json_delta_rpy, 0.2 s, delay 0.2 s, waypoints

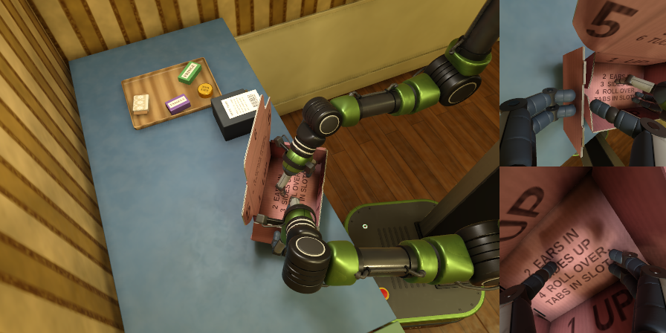R 486 -91 19, -1 -1 -100, -77 -63 1, 76, tips 0 -47 146, 12 46 147, -12 46 147. L 546 83 116, 16 -34 -93, -34 -90 27, 17, tips 0 18 128, 12 -18 130, -12 -16 131. Base. Camera 623 396 921, -1 -52 -86, -100 8 -3

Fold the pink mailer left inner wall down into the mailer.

{"right": {"position": {"x": -1.7, "y": -0.8, "z": -9.6}, "rotation": {"roll": 0.5, "pitch": -0.1, "yaw": 0.8}, "grip": 0.49, "thumb": {"thumb_x": 0.0, "thumb_y": 1.9, "thumb_z": 0.0}, "index": {"index_x": 0.0, "index_y": -5.5, "index_z": 0.7}, "middle": {"middle_x": 0.0, "middle_y": -0.5, "middle_z": 0.2}}, "left": {"position": {"x": 5.2, "y": 15.6, "z": 37.9}, "rotation": {"roll": 0.7, "pitch": 0.1, "yaw": 0.0}, "grip": 0.15, "thumb": {"thumb_x": 0.0, "thumb_y": 1.3, "thumb_z": 1.3}, "index": {"index_x": 0.0, "index_y": -0.4, "index_z": 0.8}, "middle": {"middle_x": 0.0, "middle_y": -2.0, "middle_z": -1.0}}, "base": {"forward": -0.1, "left": -0.1, "turn_left": 0.0}}
